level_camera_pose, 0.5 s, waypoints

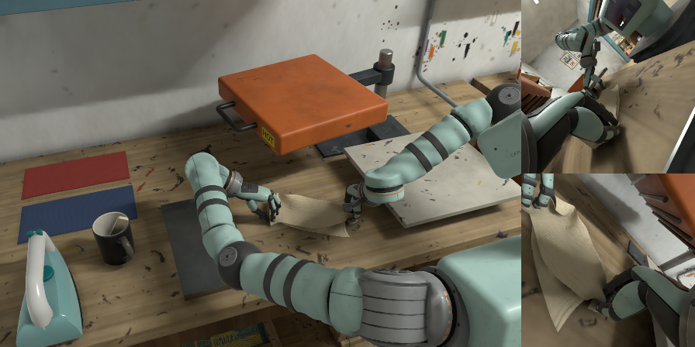R 219 819 888, -1 100 2, -20 -2 98, 10, tips 13 29 104, 17 51 105, 3 52 104. L 14 813 876, 34 94 0, -94 34 0, 0, tips 13 -33 104, 18 -45 106, 4 -46 105. Camera 832, -1 61 79, 100 1 0
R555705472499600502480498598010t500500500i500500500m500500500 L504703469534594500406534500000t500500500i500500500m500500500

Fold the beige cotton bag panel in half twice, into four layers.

R555704472499600502480498598000t501504499i500498499m500498500 L503703469534594500406534499000t500495498i500504499m500503499
